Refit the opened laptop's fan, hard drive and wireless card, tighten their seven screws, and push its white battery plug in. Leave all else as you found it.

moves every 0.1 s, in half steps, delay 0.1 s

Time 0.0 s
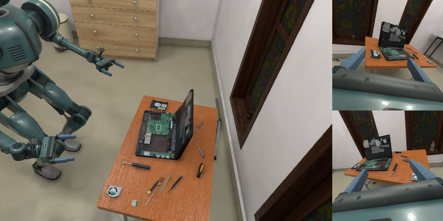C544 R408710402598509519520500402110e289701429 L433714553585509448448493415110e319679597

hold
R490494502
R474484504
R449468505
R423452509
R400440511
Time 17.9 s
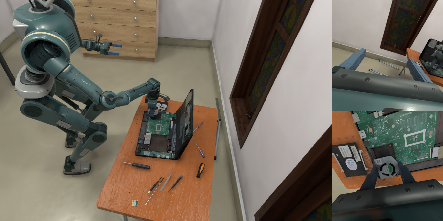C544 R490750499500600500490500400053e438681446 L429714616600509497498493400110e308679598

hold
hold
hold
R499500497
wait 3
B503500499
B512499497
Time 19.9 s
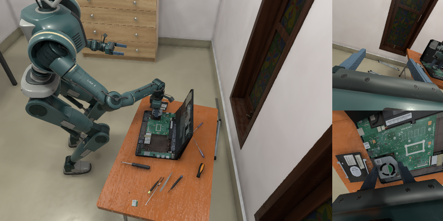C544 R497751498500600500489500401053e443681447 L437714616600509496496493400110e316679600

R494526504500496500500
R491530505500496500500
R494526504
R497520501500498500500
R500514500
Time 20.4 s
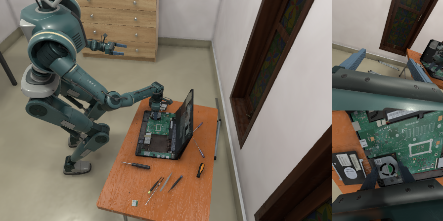C544 R495757499500600500492500400053e442683449 L437714616600509496496493400110e316679600

R500508500
R500504500
R500504500
hold
hold
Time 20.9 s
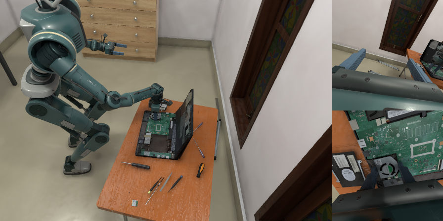C544 R495759499500600499492499400053e442683449 L437714616600509496496493400110e316679600

hold
R500500500
hold
R500498500
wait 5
R501500503
hold
hold
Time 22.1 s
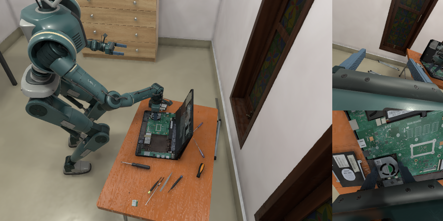C544 R495759499500600500492500400053e442683450 L437714616600509496496493400110e316679600

hold
hold
R500500500
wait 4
R501502498
hold
hold
hold
R500500500
R498498499
hold
hold
hold
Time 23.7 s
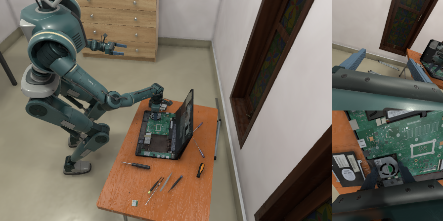C544 R495758499500600499492499400053e442683449 L437714616600509496496493400110e316679600

hold
R502502501 L500504500
R502504501
hold
hold
R500502500500500500510
R500502500500500500506
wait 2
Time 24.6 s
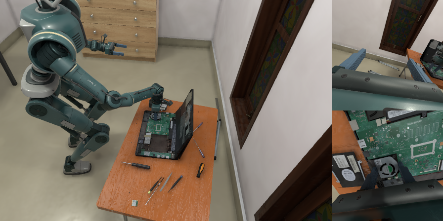C544 R496759499500600499492499400053e442683450 L437714616600508496496493400110e317679600

hold
hold
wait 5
R499498502
R499490502
R500480500
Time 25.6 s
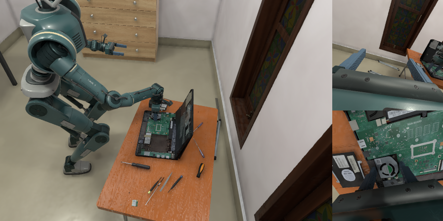C544 R495759499500600499492499400059e442683449 L437714616600509496496493400110e317679600

R501474498
R501476498
R500480500
hold
hold
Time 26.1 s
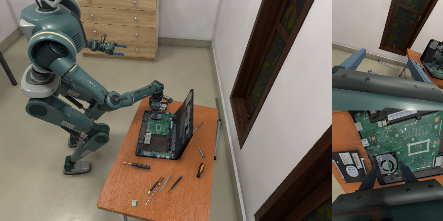C544 R495753499500600499492499400059e443682447 L437714616600509496496493400110e317679600

R500500500
hold
R500500500500500500460
R499504502500500500460
R497508503500500500460
R496514505500500500460
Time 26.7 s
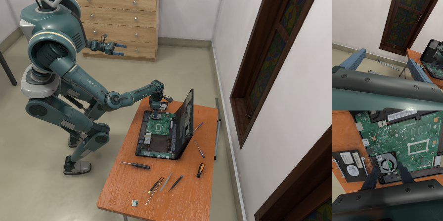C544 R495753499500600499492499400041e443682447 L437714616600509496496493400110e317679600

R496516505500500500463
R496516505
R497514503
R497512501
R498510499
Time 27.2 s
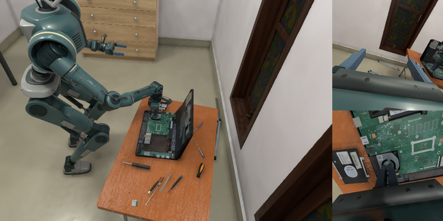C544 R494757500500600500492500400000e442683449 L437714616600509496496493400110e317679600

R500506500
hold
hold
R499502502
R498502504
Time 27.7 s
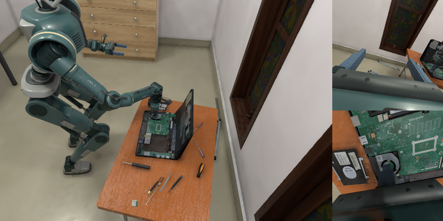C544 R494758500500600499492499400000e442683449 L437714616600509496496493400110e317679600

hold
hold
R500500500
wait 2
R500502500
R500504500
R500506500
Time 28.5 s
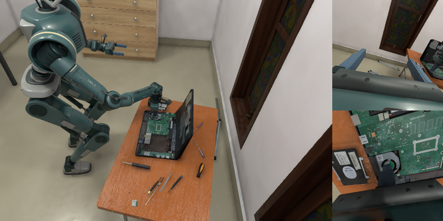C544 R494759501500600500492500400000e442683450 L437714616600509496496493400110e317679600

hold
R498504499
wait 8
R496504498
hold
hold
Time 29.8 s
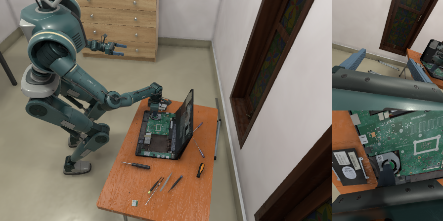C544 R494759501500600500492500400000e441683450 L437714616600509496496493400110e317679600

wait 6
R497504497499502502500
hold
hold
hold
hold
R500504500
hold
R500502500
